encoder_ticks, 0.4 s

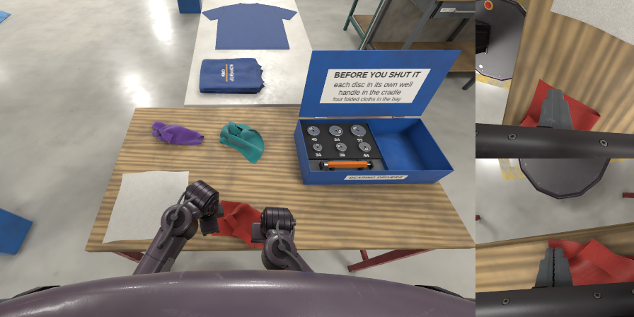R joints -18 10 -37 107 42 -86 0, 293 -95 13, 0 0 -100, 5 100 0, 1. L joints -14 6 -23 109 -12 -93 -40, 341 86 52, 1 0 -100, 97 24 1, 0. Torso joints 911. Base. Head 0 56. Camera 124 0 749, 56 0 -83, 0 -100 0
1844,2165,1628,3269,2521,1075,2042,1,1889,2114,1781,3288,1908,989,1594,0,911,0,0,2048,2047,2686

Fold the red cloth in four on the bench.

1802,2172,1666,3295,2457,1088,1956,5,1901,2102,1776,3268,1899,982,1579,0,910,0,0,2048,2048,2686
